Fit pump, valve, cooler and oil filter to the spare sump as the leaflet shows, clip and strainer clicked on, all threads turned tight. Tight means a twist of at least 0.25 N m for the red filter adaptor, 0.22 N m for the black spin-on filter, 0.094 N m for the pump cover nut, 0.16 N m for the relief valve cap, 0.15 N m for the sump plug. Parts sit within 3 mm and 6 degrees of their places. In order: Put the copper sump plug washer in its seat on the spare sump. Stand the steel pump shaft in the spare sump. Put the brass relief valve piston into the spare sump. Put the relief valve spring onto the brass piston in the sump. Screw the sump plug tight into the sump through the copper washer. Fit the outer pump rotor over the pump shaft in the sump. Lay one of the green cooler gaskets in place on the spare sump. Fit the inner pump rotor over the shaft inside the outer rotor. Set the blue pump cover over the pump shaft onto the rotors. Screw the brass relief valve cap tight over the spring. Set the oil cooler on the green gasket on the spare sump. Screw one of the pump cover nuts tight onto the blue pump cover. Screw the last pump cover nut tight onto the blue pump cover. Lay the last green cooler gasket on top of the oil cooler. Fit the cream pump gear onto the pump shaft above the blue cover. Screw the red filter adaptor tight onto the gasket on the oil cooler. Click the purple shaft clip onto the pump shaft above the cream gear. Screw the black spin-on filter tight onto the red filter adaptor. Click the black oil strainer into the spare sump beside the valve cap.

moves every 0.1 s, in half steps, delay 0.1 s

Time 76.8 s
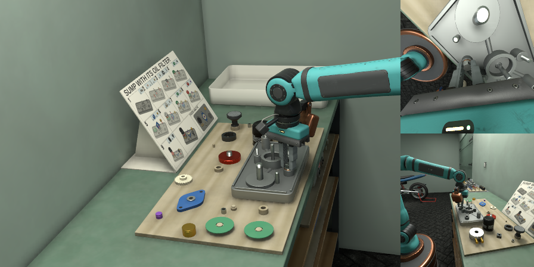C524 R544681583500600500432500573018

R501498498500546500500
R501498498500546500500
R501498498500546500500
R501498498500546500500
R501498498500546500500
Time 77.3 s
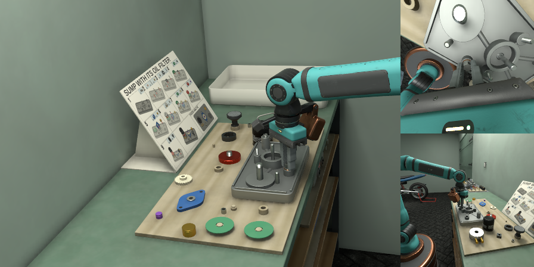C524 R544681583500600500457500590018

R503498499500546500500
R503498499500544500500
R502498499500544500500
R502498498500544500500
R502498498500546500500
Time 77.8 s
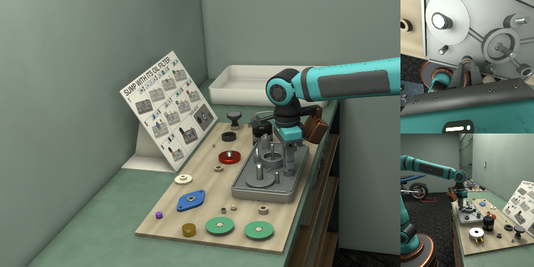C524 R544681583500600500486500599016

R502498498500546500500
R502498498500546500500
R502498498500490500500
hold
hold
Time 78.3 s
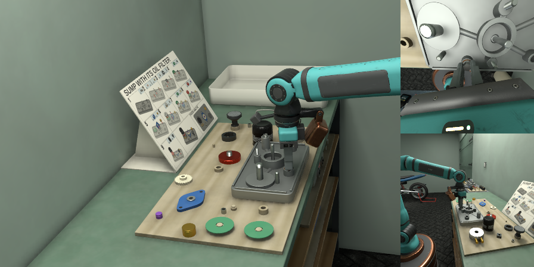C524 R544681583500600500508500600016

hold
hold
R502498498500504500500
R502498498500512500500
hold
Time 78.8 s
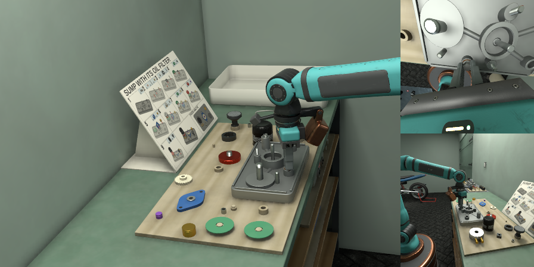C524 R544681583500600500498500600016

R502498498500510500500
hold
hold
hold
R500498498500504500510
R500498498500504500509
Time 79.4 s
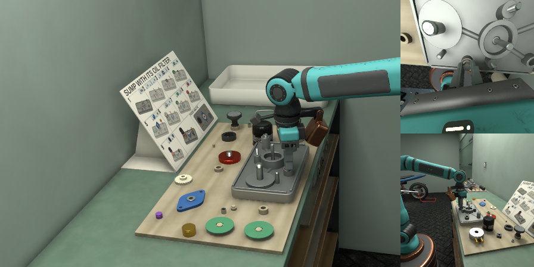C524 R544681583500600500502500600016

hold
hold
R502494500
R502478500
R500456502
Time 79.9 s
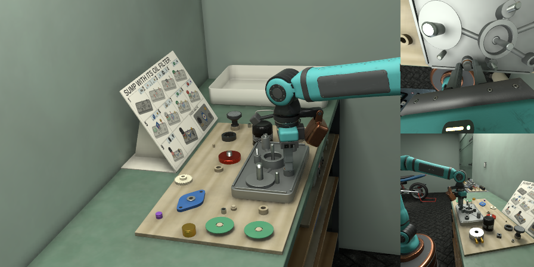C524 R544681583500600500504500600025

R495432516
R484416539500498500500
R467422575
R452438610500496500539
R438464636500496500500
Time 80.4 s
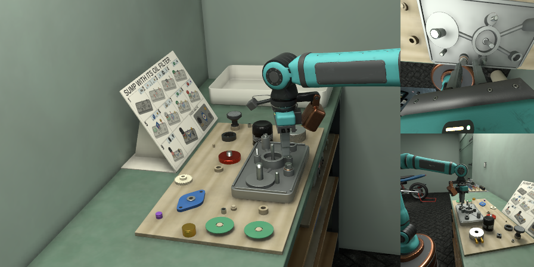C524 R542670588500600500503500600025

R434482650500496500500
R432494654500496500500
R431498655502496500500
R430498655502494502500
R431498656
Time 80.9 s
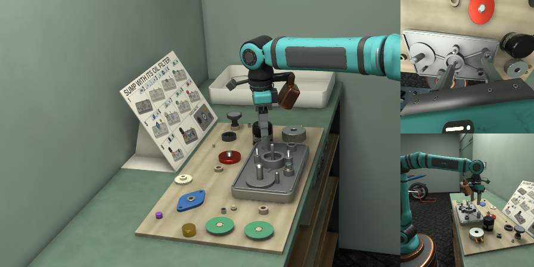C524 R529665615500600499501501600064

R430500656502494502500
R430504655
R432514651500496500500
R435528646500496500500
R442550628
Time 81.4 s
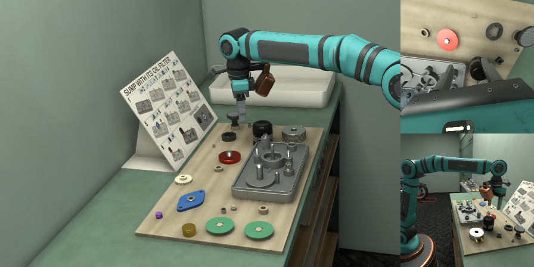C524 R515666646500600500497500600064

R452568604
R469578573502498500500
R480576543
R491564522
R496550508
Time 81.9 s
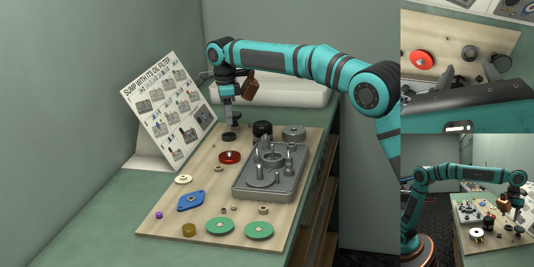C524 R507677665500600499496501600064

R500532502
hold
hold
hold
hold
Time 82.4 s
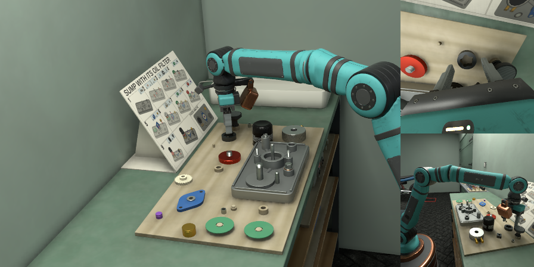C524 R506685667500600500495500600064

R502510496
R502522496
R502532496
R502532496
R502524498
R500516498
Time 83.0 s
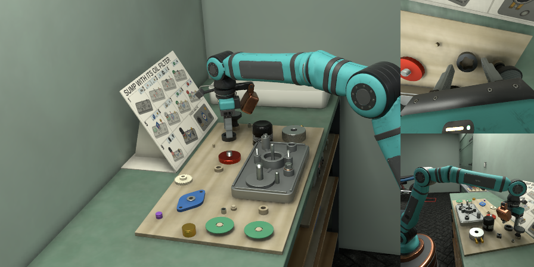C524 R506690667500600500495500600064

R500508498
R500502498500500500460
R502498498500500500460
R502498498500500500460
R502498498500500500490
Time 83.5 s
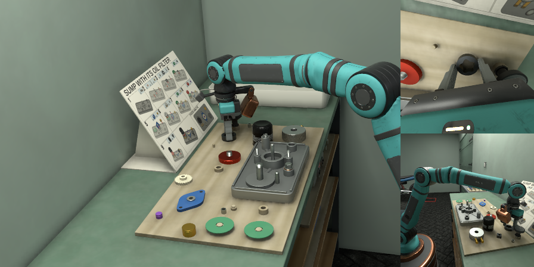C524 R506692667500600500495500600049

R502498498500500500490
R502498498500500500490
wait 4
R502478496500498500500
R502456494500496500500
R507422486500492500500
R511400475500486500500
R523384449500480500500
R535382421500474502500
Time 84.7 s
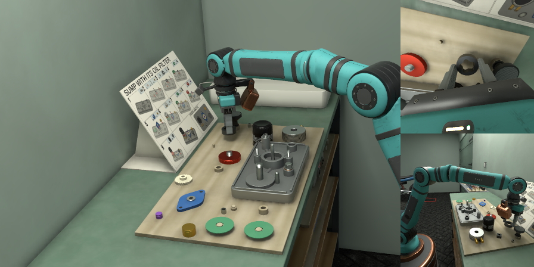C524 R506684666500600500492500600049

R549398389502470502500
R558420367502466500500
R564450353500464500500
R567470347500462500500
R568486343498462499500
